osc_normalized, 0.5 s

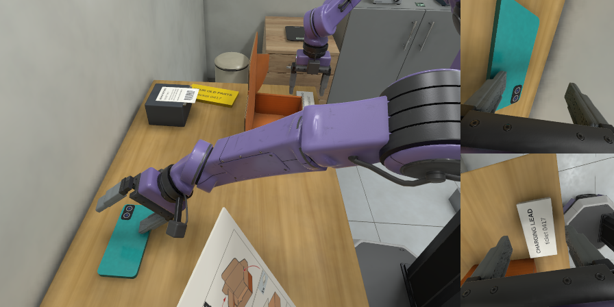R 410 -327 53, 0 0 -100, -100 -5 0, 84. L 777 223 61, 77 20 -61, 59 15 80, 93. Base. Camera 514 539 566, 12 -72 -69, -99 -16 0

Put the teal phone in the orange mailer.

[0.000, 0.000, 0.000, 0.000, 0.000, 0.000, -0.79, -0.385, -0.292, -0.043, -0.068, 0.339, -0.090, -0.99, 0.000, 0.000, 0.000]
